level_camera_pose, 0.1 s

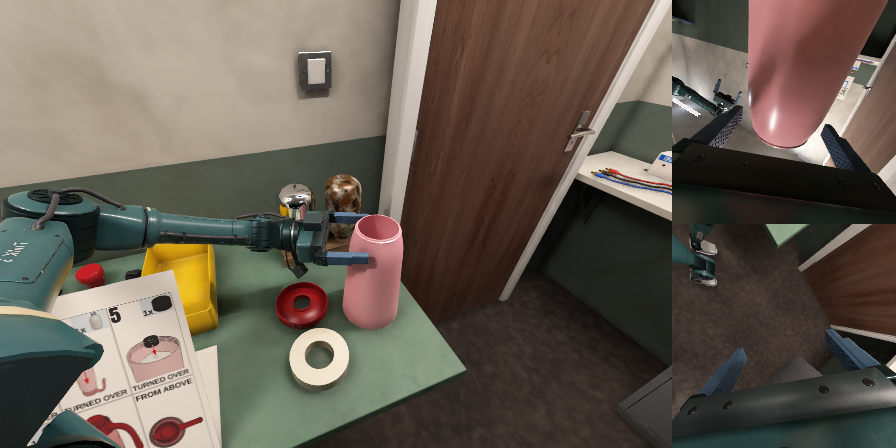R 507 209 110, -10 93 35, 4 -35 94, 110. L 53 352 434, 99 -5 -10, 10 -1 99, 110. Base. Head 24 36. Camera 561, 0 59 80, 100 0 0
R627552278490593535504465594110 L513588359599495490510499599110 B500500500 E500500

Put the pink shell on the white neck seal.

L518588358
